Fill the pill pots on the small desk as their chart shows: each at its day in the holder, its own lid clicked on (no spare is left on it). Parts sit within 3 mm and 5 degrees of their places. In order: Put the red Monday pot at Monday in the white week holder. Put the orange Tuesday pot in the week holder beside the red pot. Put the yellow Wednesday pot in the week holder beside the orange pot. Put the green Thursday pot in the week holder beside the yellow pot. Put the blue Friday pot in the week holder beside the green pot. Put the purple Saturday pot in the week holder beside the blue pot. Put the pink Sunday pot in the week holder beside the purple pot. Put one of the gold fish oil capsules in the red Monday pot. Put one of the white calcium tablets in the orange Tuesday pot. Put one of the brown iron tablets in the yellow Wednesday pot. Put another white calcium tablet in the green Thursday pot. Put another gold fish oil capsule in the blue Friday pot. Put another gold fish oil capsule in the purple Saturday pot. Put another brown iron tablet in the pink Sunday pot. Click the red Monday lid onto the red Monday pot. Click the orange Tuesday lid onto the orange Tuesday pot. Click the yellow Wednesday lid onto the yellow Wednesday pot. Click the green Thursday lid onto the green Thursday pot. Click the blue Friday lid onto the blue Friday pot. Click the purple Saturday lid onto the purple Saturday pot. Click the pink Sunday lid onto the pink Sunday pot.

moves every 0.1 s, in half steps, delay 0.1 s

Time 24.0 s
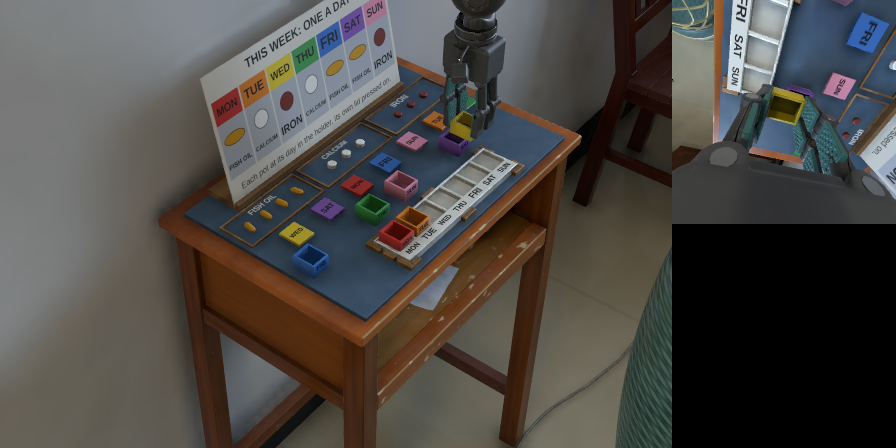C542 R545763604500600501422500563039e638632581

R460500410
R460500407
R460500410
R463500415
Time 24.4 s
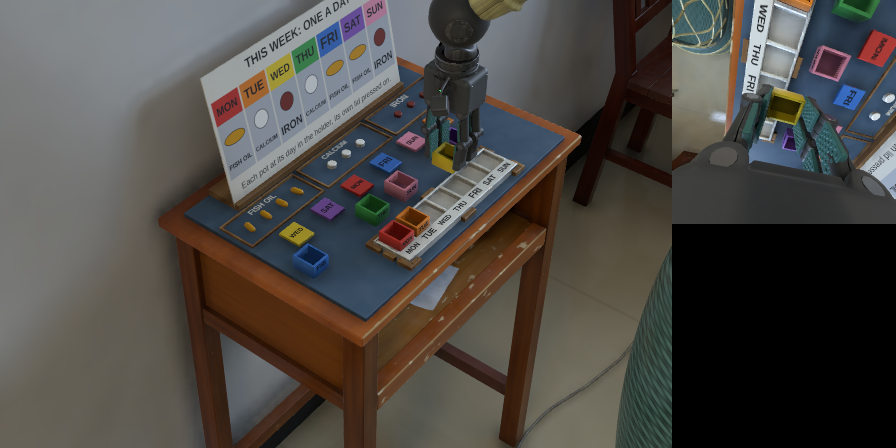C542 R536763584500600501422500563039e628628572

R467502425e466494472
R474506441e472498480
R481510456e476500485
R489508475e484502493
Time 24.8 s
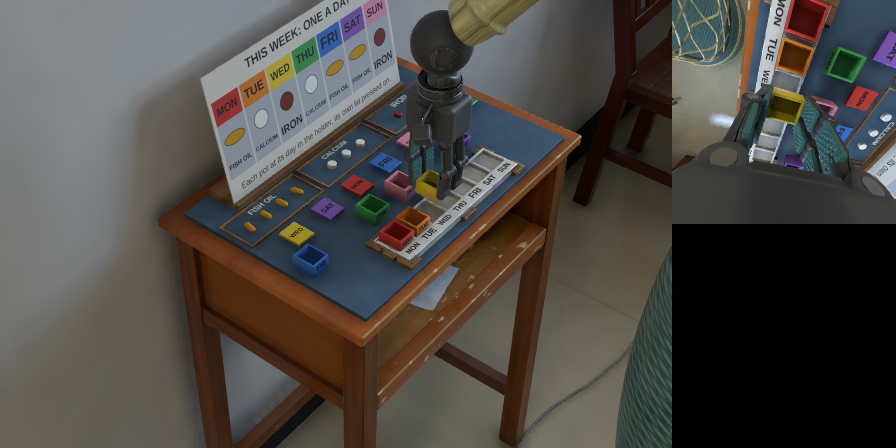C542 R531764571500600500422500563039e621627566

R496504487500500500500e491502497
R497502494
hold
hold
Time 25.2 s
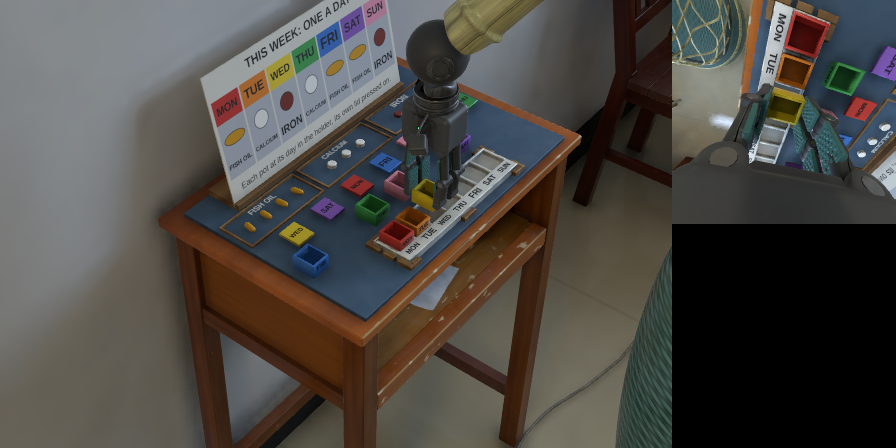C542 R530765569500600500422500563039e619627565

hold
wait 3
R500516500
R500530500
R500530500
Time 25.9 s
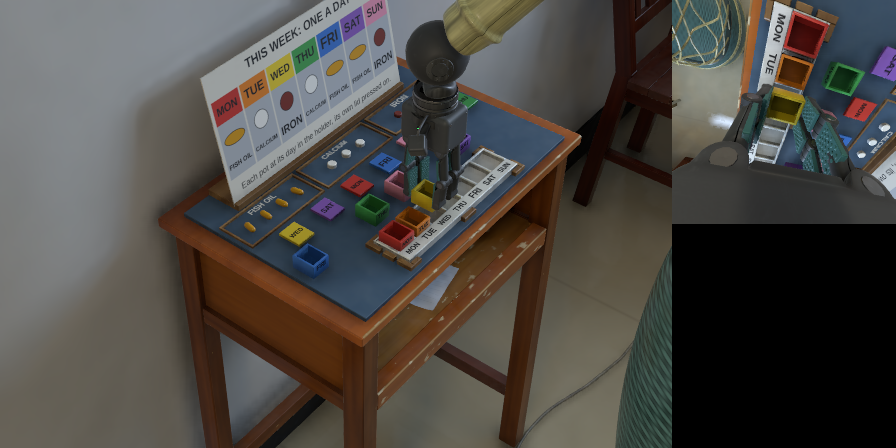C542 R530767569500600500422500563039e617628566

R500522500
R501514499
R500512500
hold
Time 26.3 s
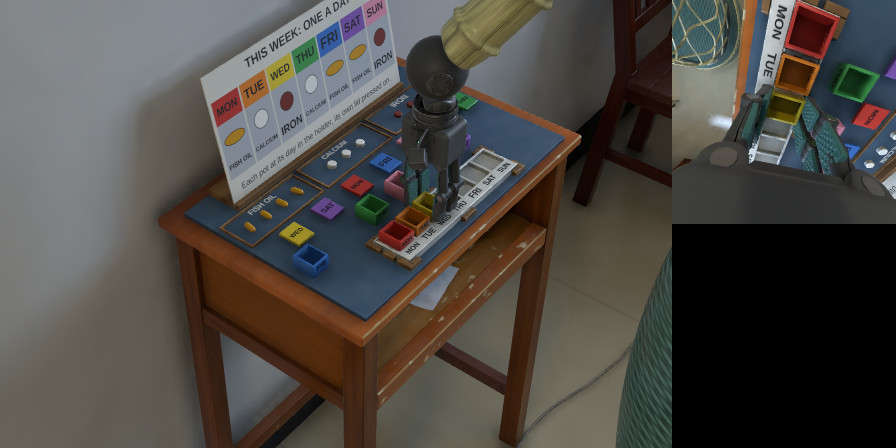C542 R530772569500600500422500563039e615629566

hold
hold
R500502500500500500511
hold
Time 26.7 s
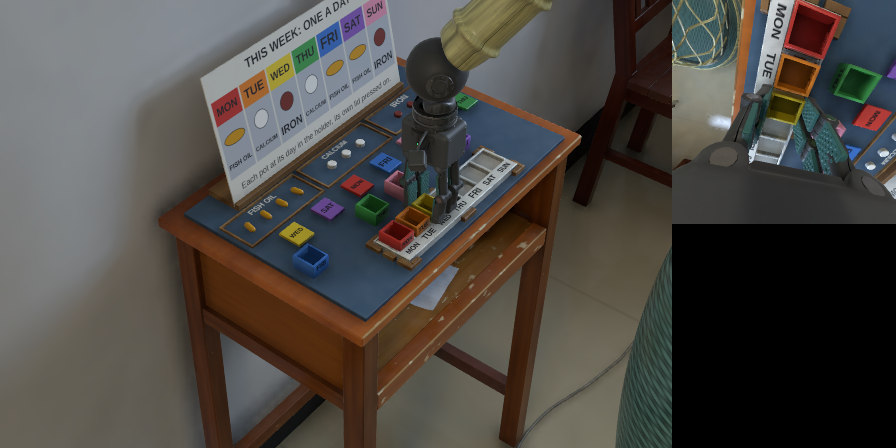C542 R530772569500600500422500563039e615629567

hold
hold
R500490500
R500472500
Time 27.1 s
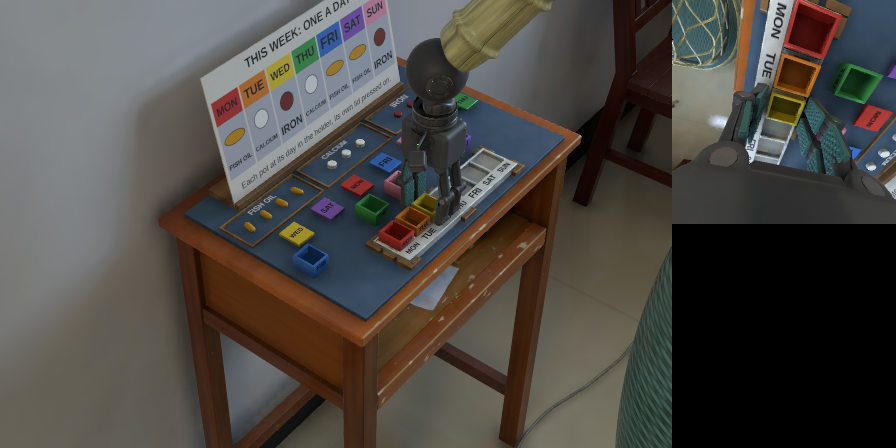C542 R530772569500600500422500563050e615629566

R494466500
R483472500
R460482500
R434486502
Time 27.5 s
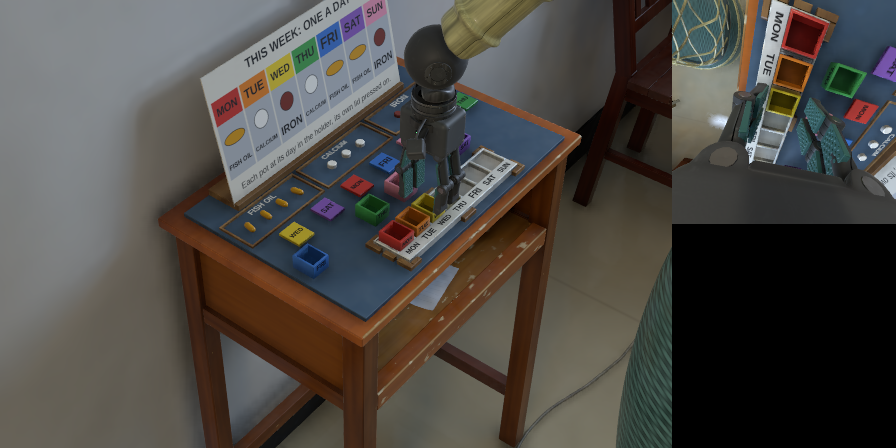C542 R527766569500600500422500563050e616628566

R421494503
R425504502
R443510500
R467508502
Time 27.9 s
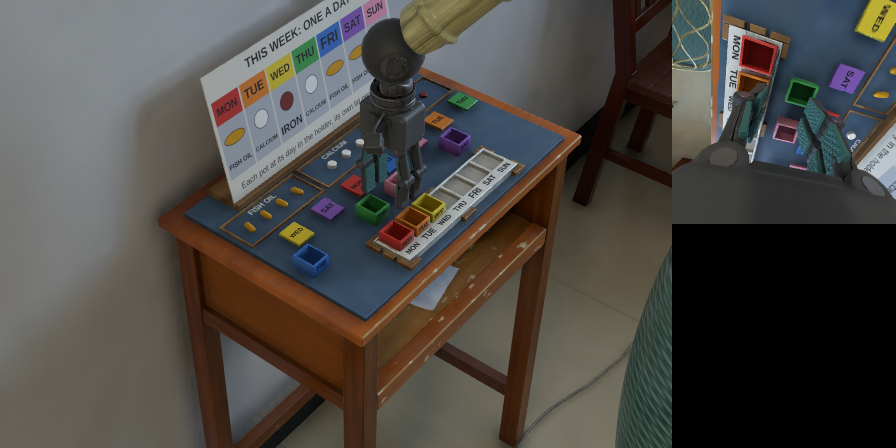C542 R512766570500600500422500563050e605633566

R487506501
R497502500
hold
hold
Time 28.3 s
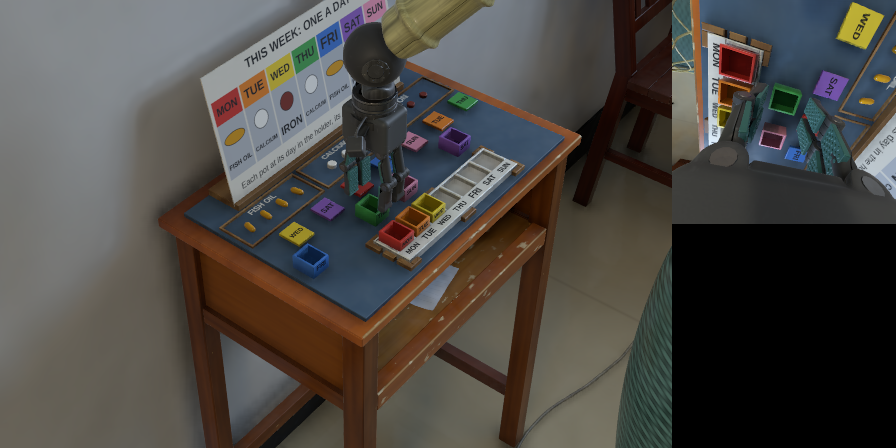C542 R509767570500600500422500563050e603634566

hold
hold
R500520500
R501538499
R499536499
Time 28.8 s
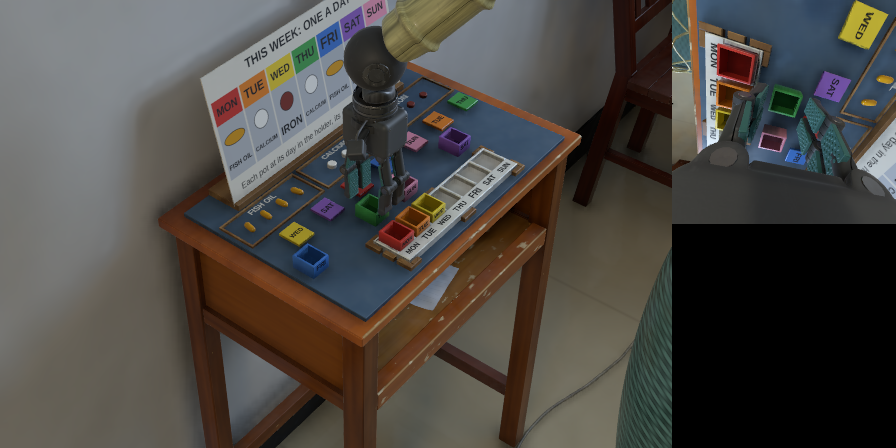C542 R509771570500600500422500563050e601636567

R499518499
hold
hold
R500500500500498500484
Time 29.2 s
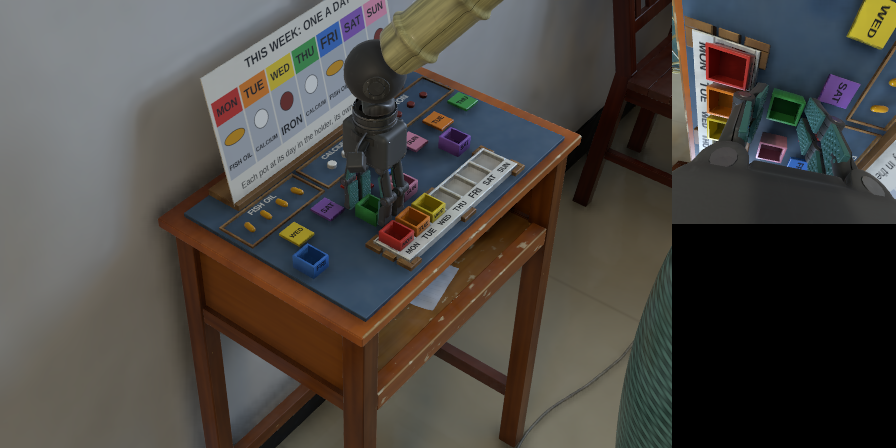C542 R509773570500600500422500563050e600636567

hold
hold
hold
R500500500500502500492
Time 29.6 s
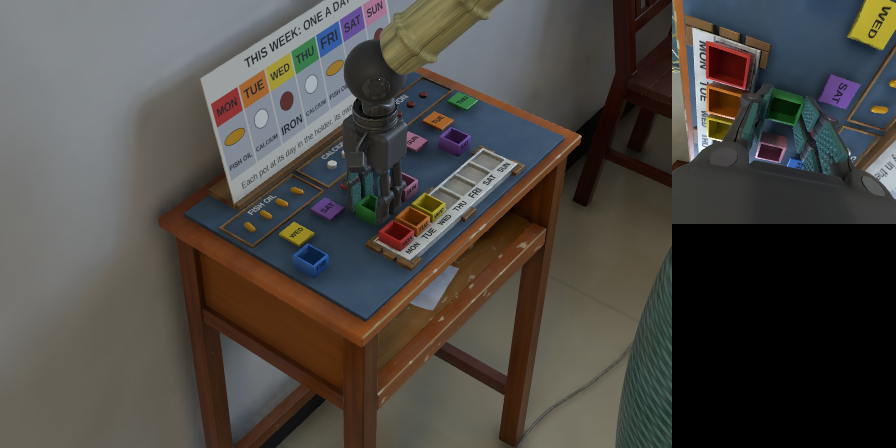C542 R509773570500600500422500562039e600636567

hold
hold
R500480500
R503462500
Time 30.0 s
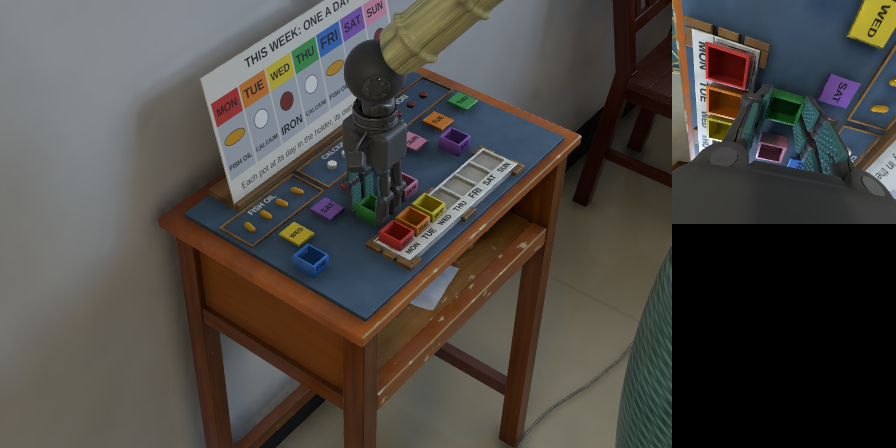C542 R509772570500600500422500563039e601636567

R514458503
R533466507
R558476515
R581482521
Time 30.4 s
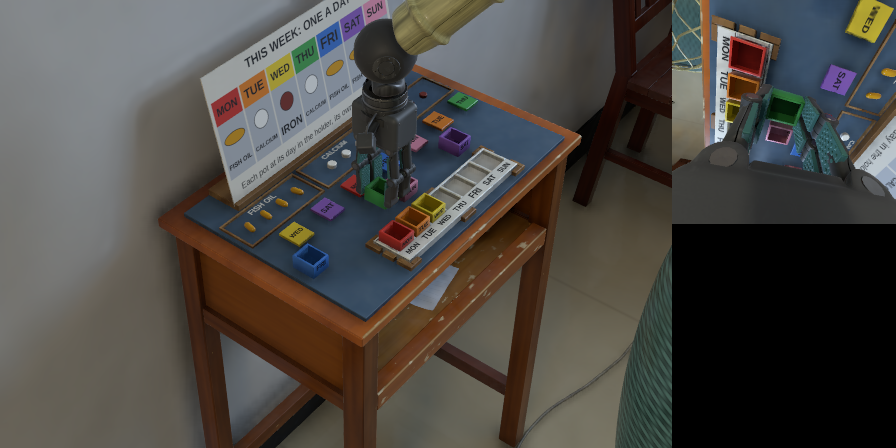C542 R516764572500600500422500563039e610631567

R584490521
R576498519
R559506514
R545510511
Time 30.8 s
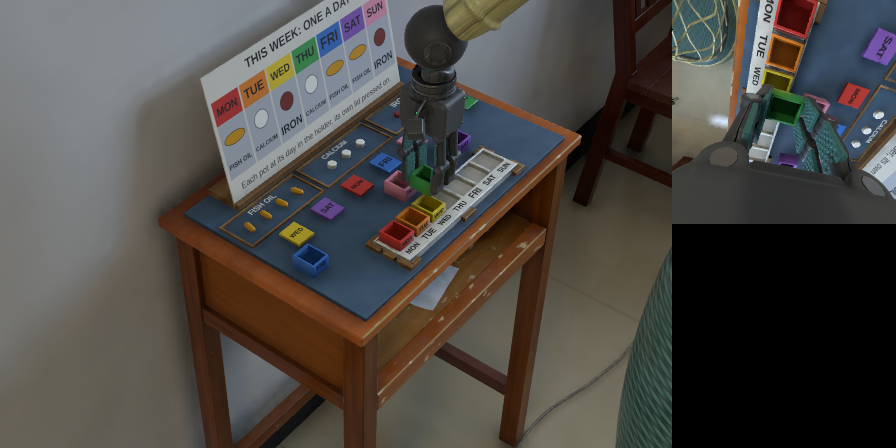C542 R532764576499600500422500563039e624628569

R527508507
R513506501
R504502501
hold
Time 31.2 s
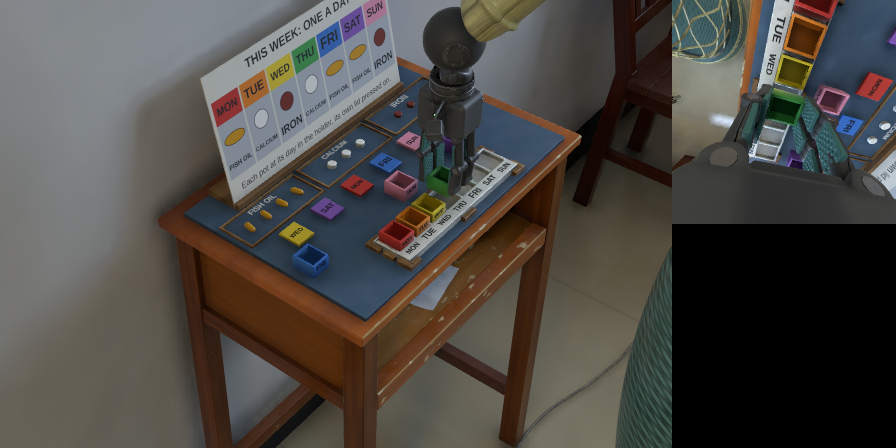C542 R536765577500600500422500563039e626627569

hold
R501500499
hold
hold
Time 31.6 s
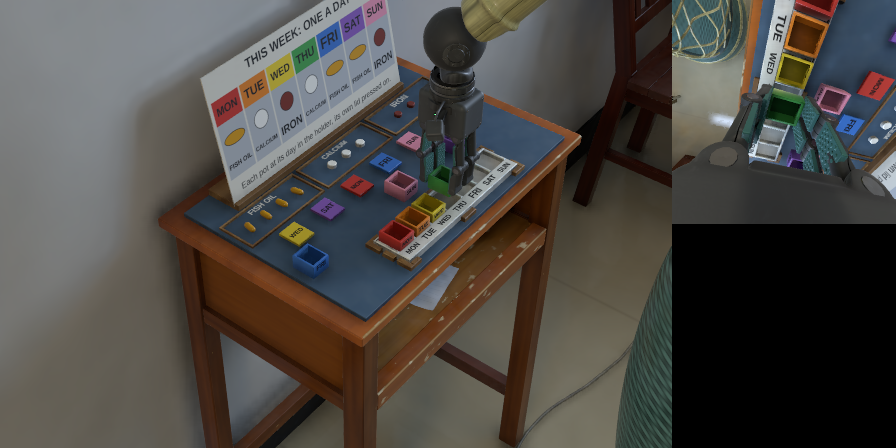C542 R536765577500600500422500563039e626627569

hold
R499516499
R500530497
R499532499
R499522499
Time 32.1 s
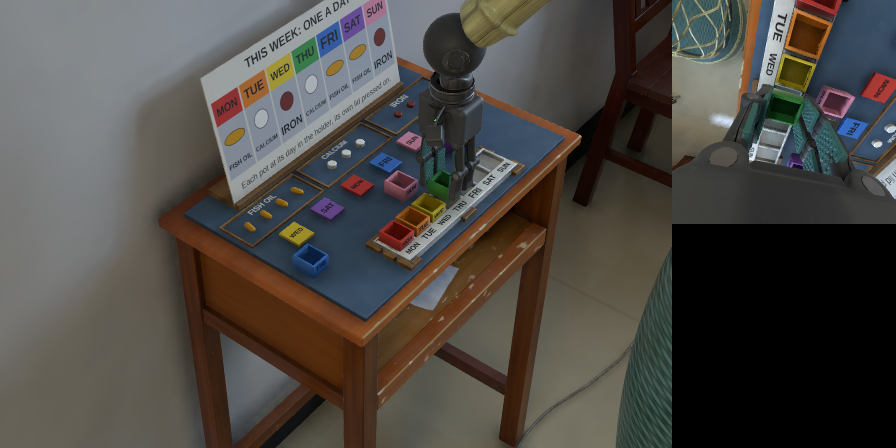C542 R536769577500600500422500563039e623629570

R501514499
R500510500
hold
hold
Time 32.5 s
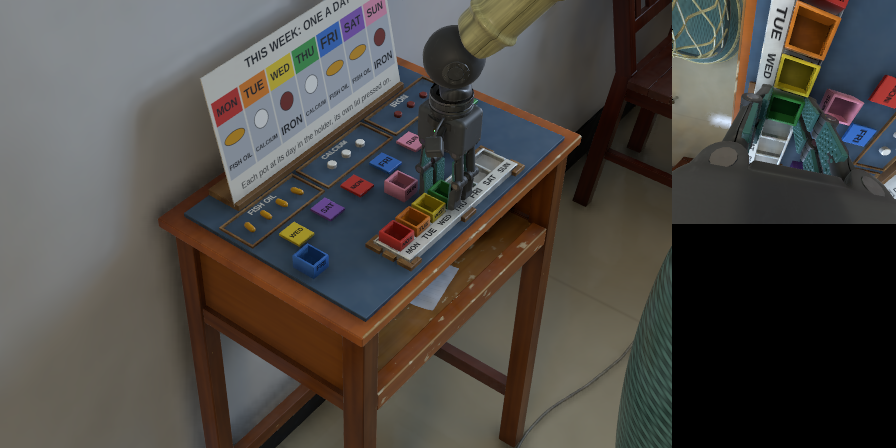C542 R536772577500600500422500563039e621629570

hold
R499502499500500500511
hold
hold
hold
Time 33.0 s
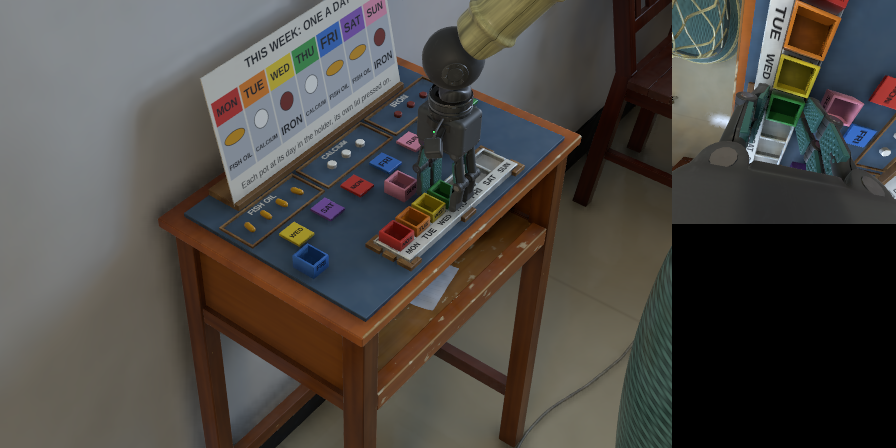C542 R536773577500600500422500563051e621629570

R501490499
R500472500
R493464496
R482470487
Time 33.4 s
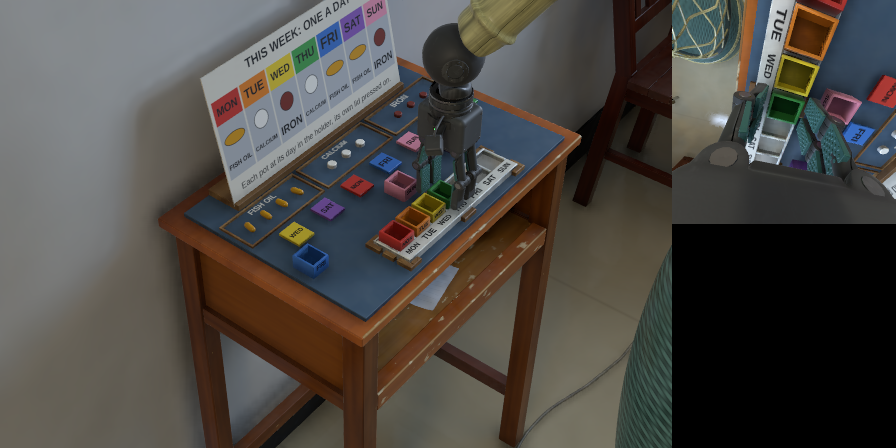C542 R536769577500600500422500563050e623628570

R460482472
R433488454
R416492443
R412496438
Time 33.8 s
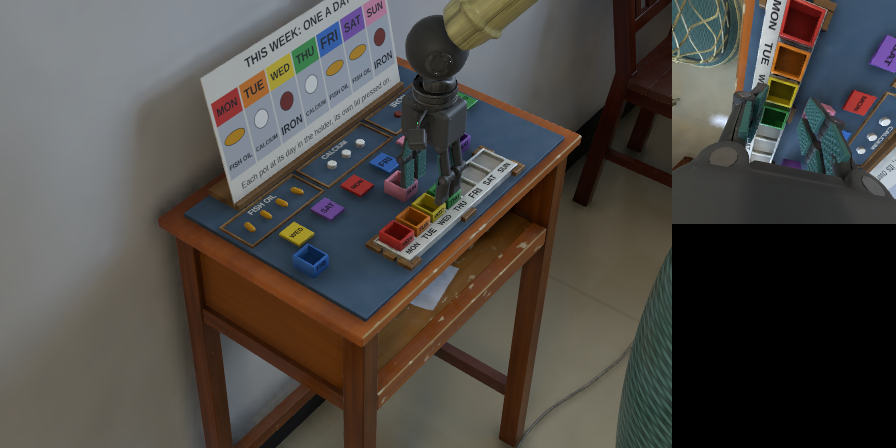C542 R525765569500600500422500563050e614629564

R412500438
R412500438
R411500440
R411500440
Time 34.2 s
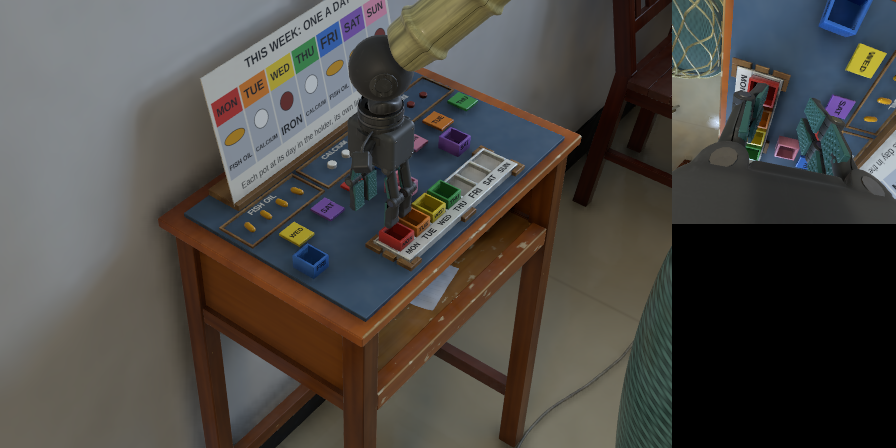C542 R506765556501600500422500563050e598632557

R418504444
R428508448501498501500
R446510461
R469508478
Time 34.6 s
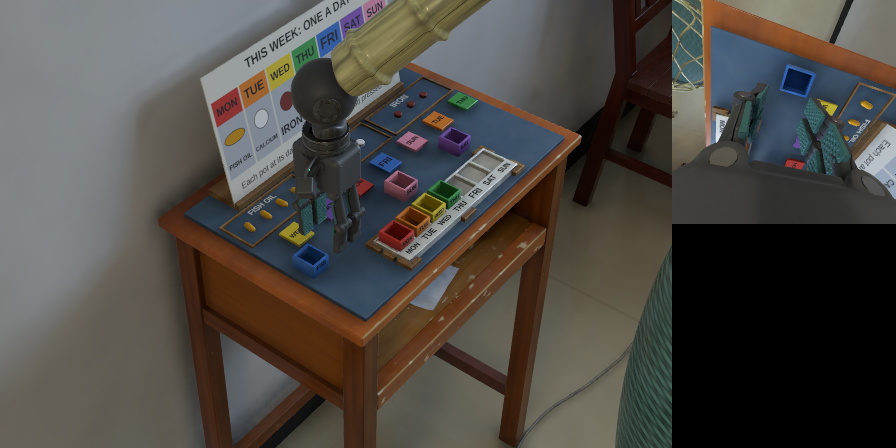C542 R489766544501600501422500562050e585638549

R487506493499500501500
R496502499
hold
hold
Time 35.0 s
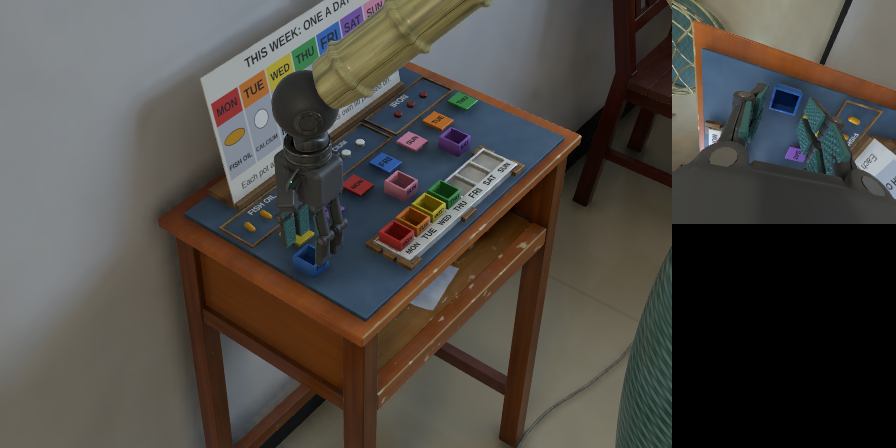C542 R486767542501600500422500562050e583639549

hold
hold
R500520500
R500538500
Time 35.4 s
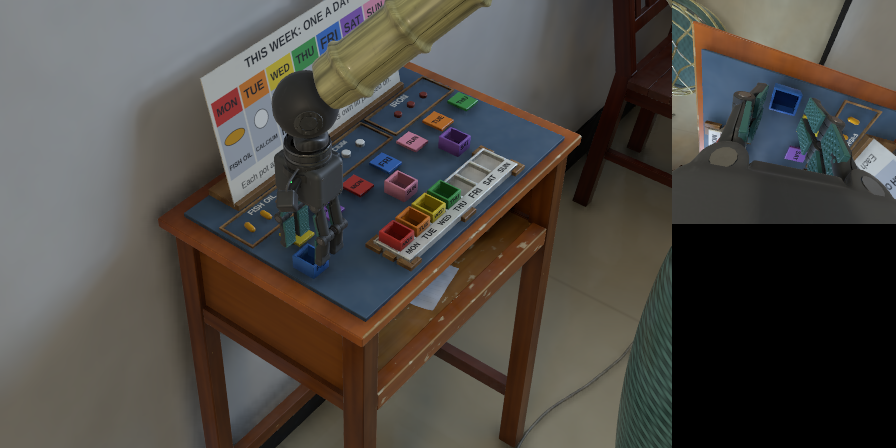C542 R486768542500600500422500562050e583639549

R500536500
R500518500
hold
hold
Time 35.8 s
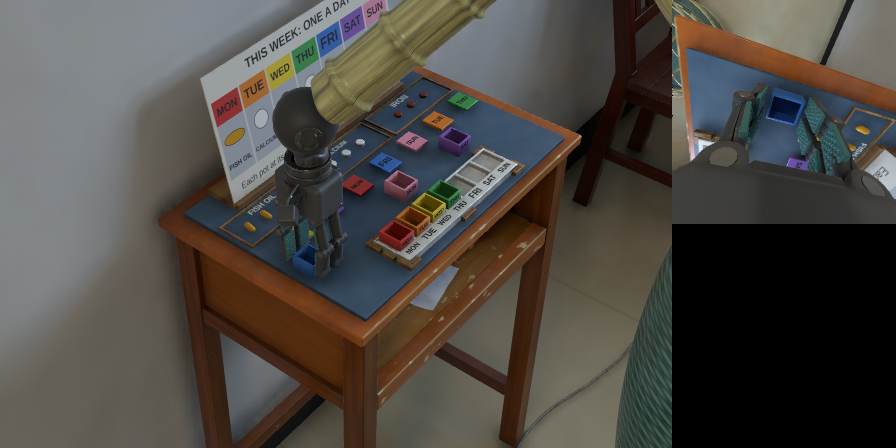C542 R486773542500600500422500562050e580641550

R500500500500500500484
hold
hold
hold
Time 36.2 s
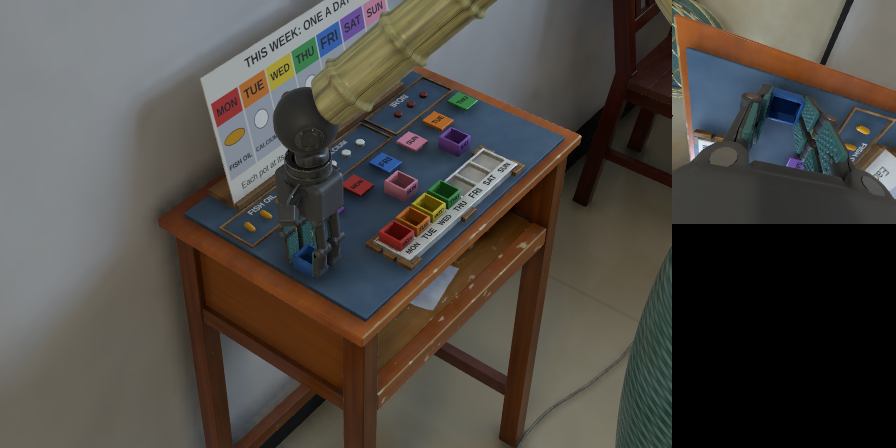C542 R486773542500600500422500562039e580641550

hold
R499500499500500500492
hold
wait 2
R501480499
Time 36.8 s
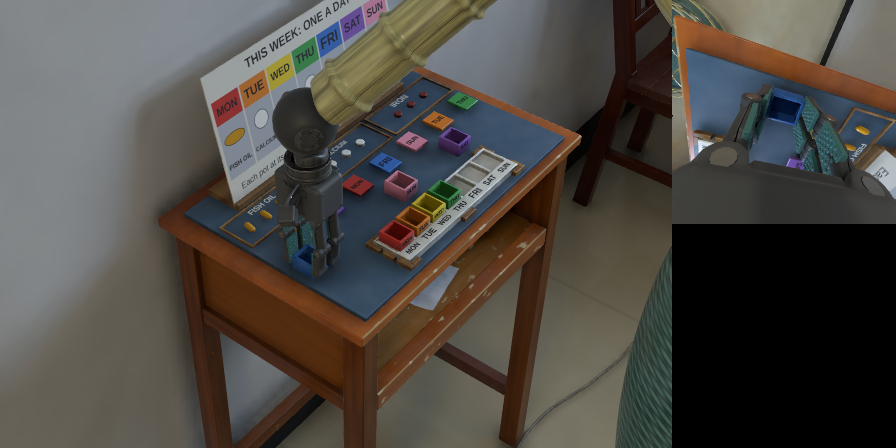C542 R486773542500600500422500562039e580641549

R504462501
R513458510
R527466521
R550476538
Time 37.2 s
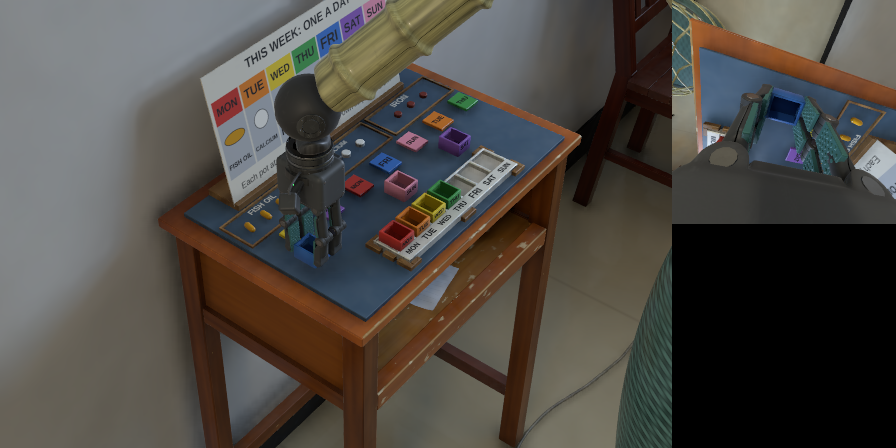C542 R488766543500600500422500562039e586637550

R568482551
R577490556
R578498558
R577500559
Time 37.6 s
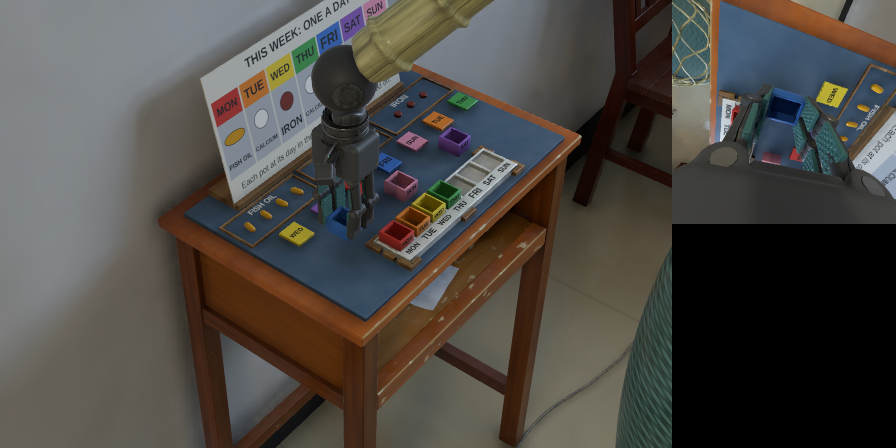C542 R503763554500600500422500562039e600632558

R578498558
R578498558
R575500558500502500500
R575500558
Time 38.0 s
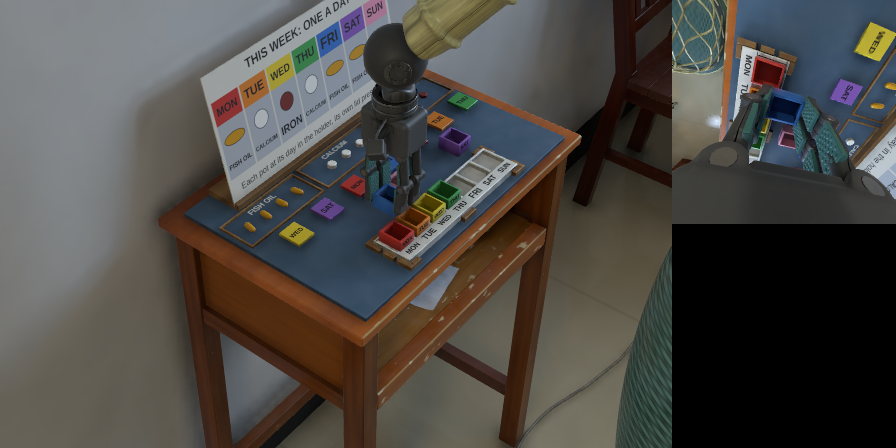C542 R519763567500600500422500562039e615629565

R577498556
R572500552
R563502548
R548506536
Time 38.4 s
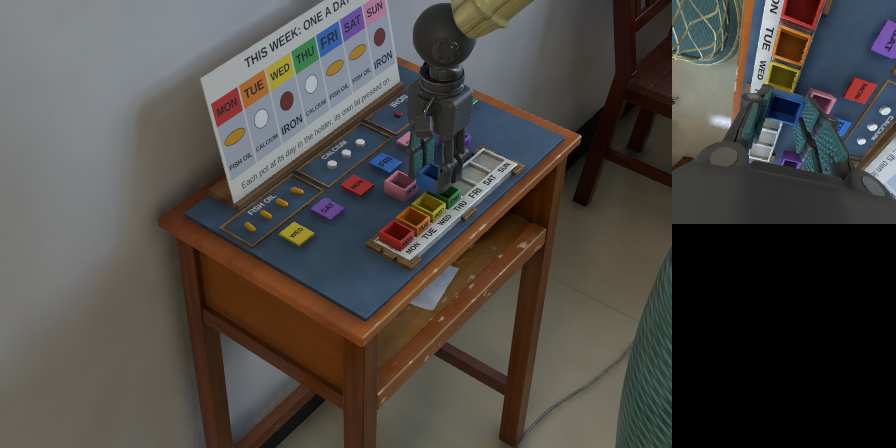C542 R535763579499600500422499563039e629628571

R536508527
R521508515
R510504507
R503502503
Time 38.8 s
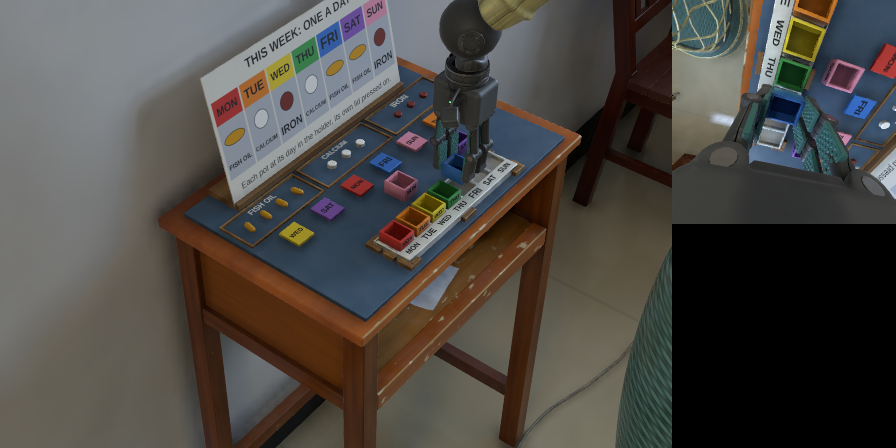C542 R542765584500600500422500563039e632628573

R501500501
hold
hold
hold
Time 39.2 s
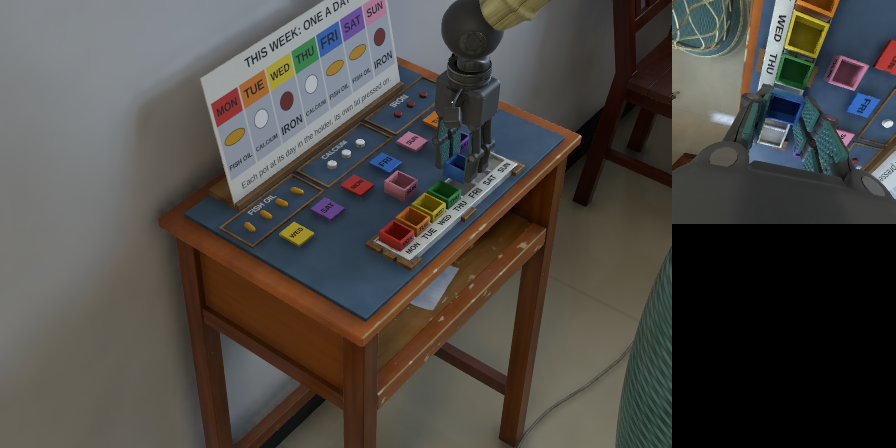C542 R543765585500600500422500563039e632628573

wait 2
R500516500
R499530499
R499530499
R500522500
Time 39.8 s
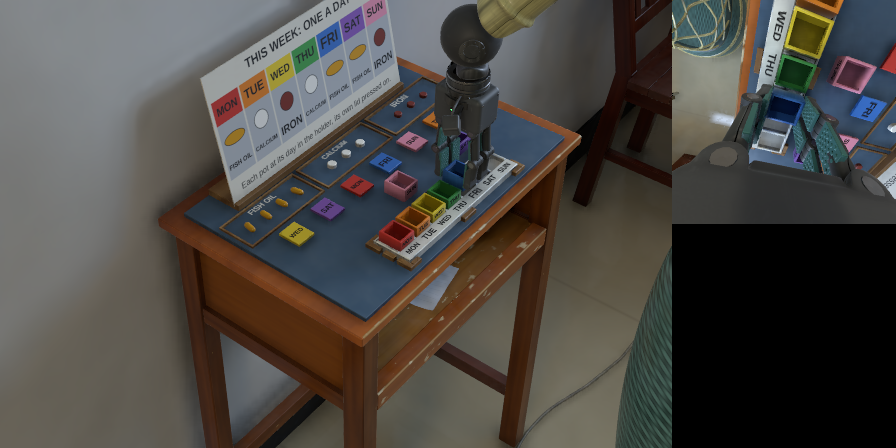C542 R542770585500600500422500563039e629629574

R503516500
R500514500
hold
hold
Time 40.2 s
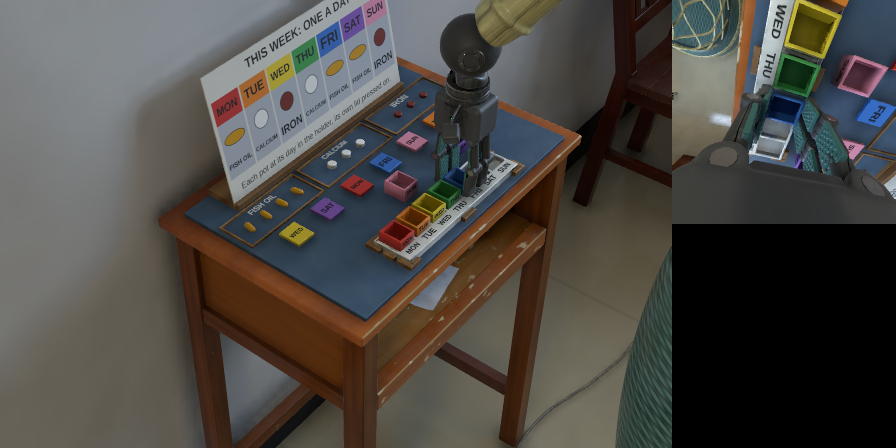C542 R543772585500600500422500563039e627629574

hold
R500502500500500500511
hold
hold
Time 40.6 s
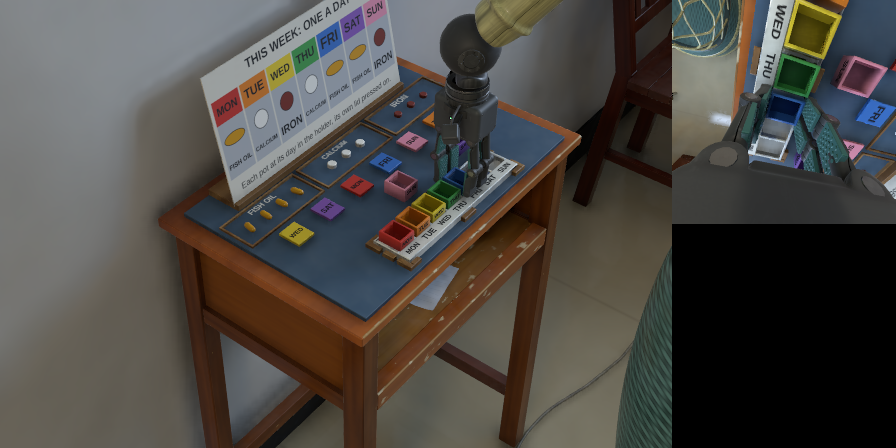C542 R543773585500600500422500563050e627630574

hold
R501494499
R500480497
R500468500
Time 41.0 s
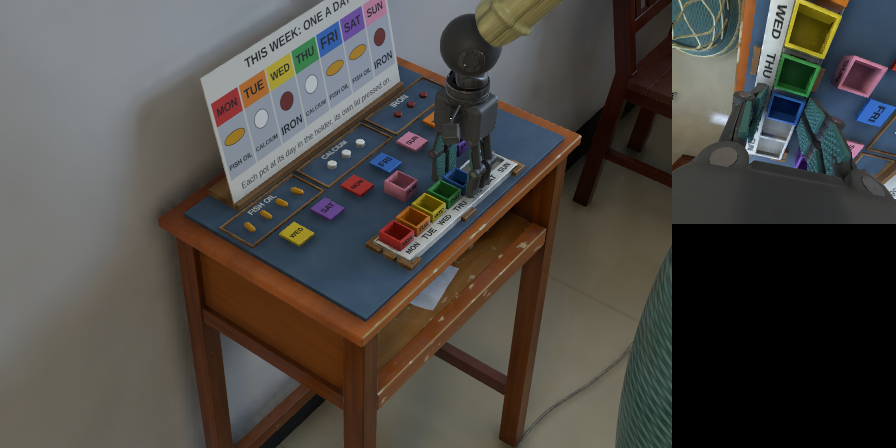C542 R543771585500600500422500563050e628629574

R500468511
R500478525
R500486548
R502488566
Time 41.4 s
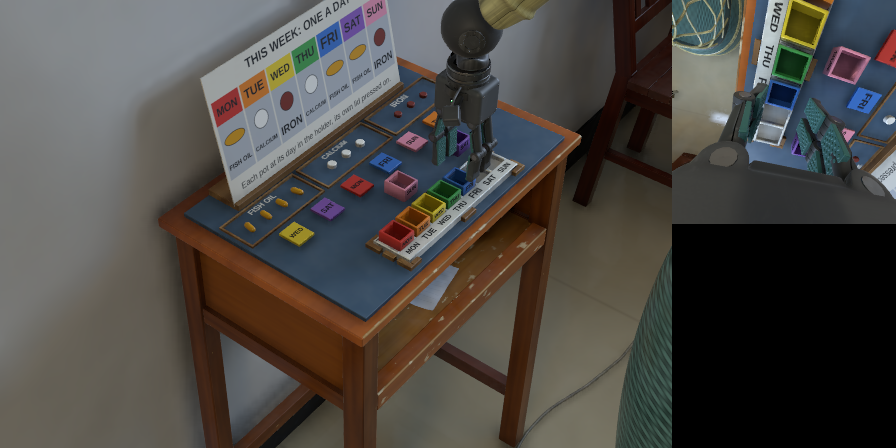C542 R543765590500600500422500563050e633629576

R502492578
R502498578
R502506569
R502508558
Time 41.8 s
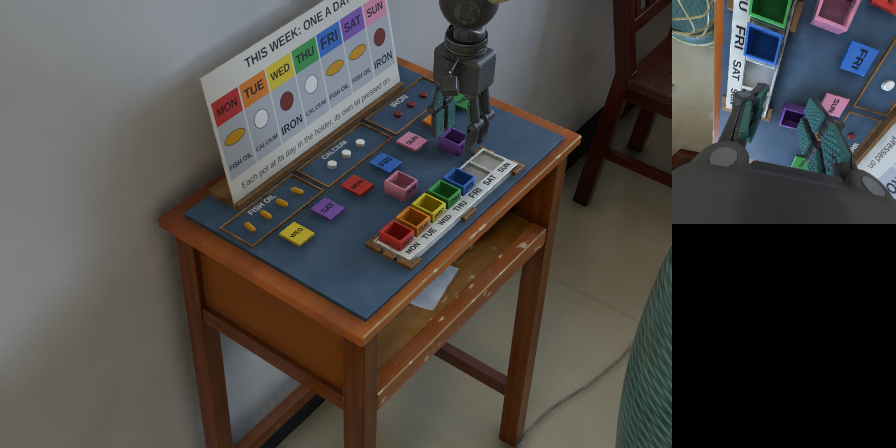C542 R543765607500600500422500563050e636634584

R502510538
R500508520
hold
hold
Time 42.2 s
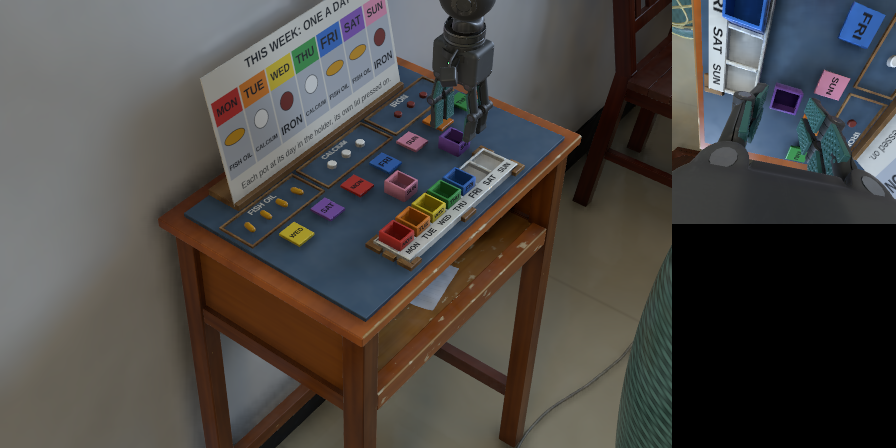C542 R543767612500600500422500563050e636636587

R499498499
hold
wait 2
R499520499
R497540500
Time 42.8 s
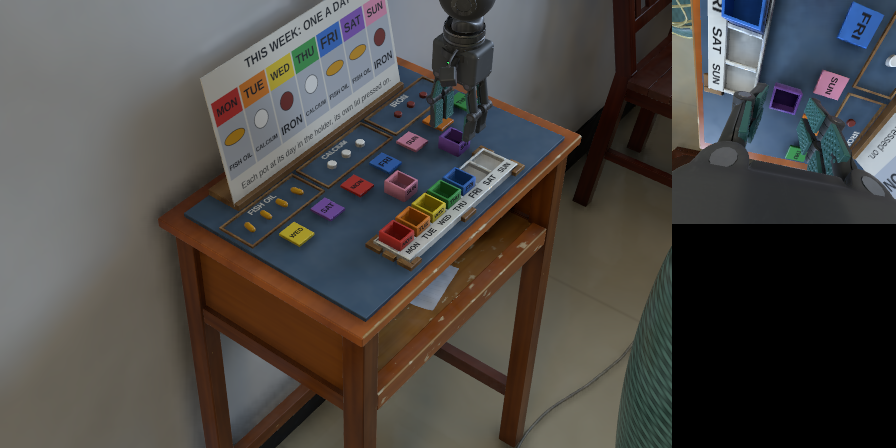C542 R543767612500600500422500563050e635636587

R497536500
R500518500
R501504499
hold
